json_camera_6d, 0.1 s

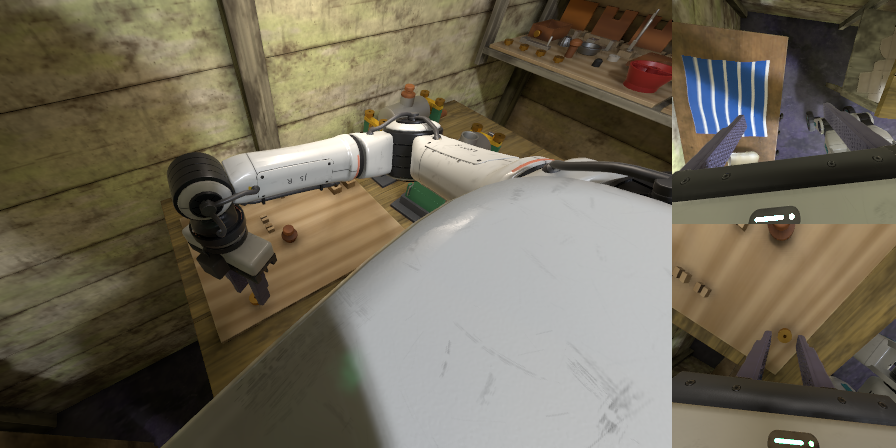R -156 124 517, 0 64 76, 88 36 -30, 42. L -561 216 122, 0 64 77, 69 -55 46, 128. Base. Head -46 50. Camera 527, 0 -64 -77
{"right": {"position": [-0.156, 0.124, 0.517], "rotation": [0.472, -0.673, 0.570, 0.882, 0.363, -0.302], "gripper": 0.042}, "left": {"position": [-0.561, 0.216, 0.122], "rotation": [-0.719, -0.533, 0.445, 0.695, -0.551, 0.462], "gripper": 0.128}, "base": [0.000, 0.000, 0.000], "head": [-0.802, 0.874]}

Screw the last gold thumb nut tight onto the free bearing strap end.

{"right": {"position": [-0.156, 0.128, 0.522], "rotation": [0.473, -0.673, 0.569, 0.881, 0.363, -0.302], "gripper": 0.042}, "left": {"position": [-0.561, 0.215, 0.122], "rotation": [-0.719, -0.533, 0.445, 0.695, -0.551, 0.462], "gripper": 0.128}, "base": [0.000, 0.000, 0.000], "head": [-0.802, 0.874]}
